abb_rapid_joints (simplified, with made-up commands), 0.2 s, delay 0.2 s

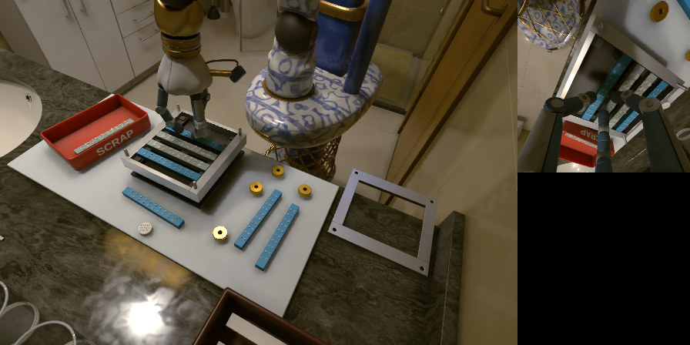R joints -10 9 -5 110 1 57 -9, 467 43 96, 9 2 -100, 97 23 9, 25, tips 0 -21 147, 18 10 146, -18 11 147. Torso joints 400. Camera 722 414 481, -51 -39 -77, -65 76 4
MoveAbsJ [-9.8,8.5,-4.5,109.8,1.3,56.7,-8.8], v10, fine, tool0;
g_MoveTo 25.5;
Set_thumb [0.0,-20.6,146.6];
Set_index [18.0,10.2,146.2];
Set_middle [-18.1,10.6,146.8];
Set_torso [400.4];

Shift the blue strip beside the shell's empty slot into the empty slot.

MoveAbsJ [-10.3,8.3,-4.4,110.2,1.1,56.6,-6.7], v10, fine, tool0;
g_MoveTo 25.7;
Set_index [18.3,10.4,146.3];
Set_middle [-18.2,10.8,146.1];
